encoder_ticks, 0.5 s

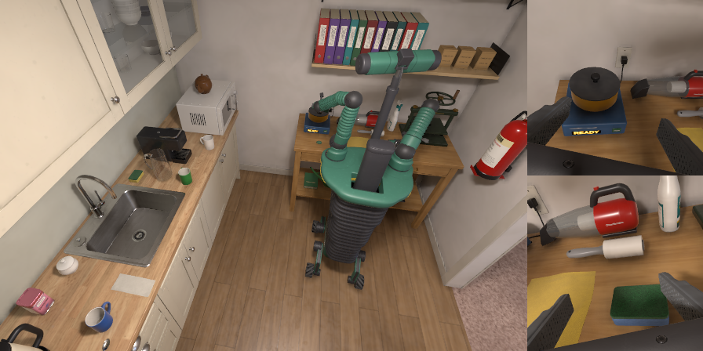R joints 25 46 5 142 143 66 -6, 507 -205 973, 83 29 -47, 31 -95 -4, 110. L joints 40 -14 -4 143 85 41 58, 441 326 1220, 85 -10 -52, -17 -98 -8, 110. Torso joints 716. Base. Camera -1363 320 2251, 69 17 -70, 24 -97 0
2332,2569,2102,3662,3678,2796,1982,110,2501,1893,1997,3680,3014,2518,2706,110,716,0,0,2048

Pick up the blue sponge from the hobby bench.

2289,2600,2120,3665,3865,2823,1941,110,2501,1893,1997,3680,3014,2518,2706,110,716,0,0,2048
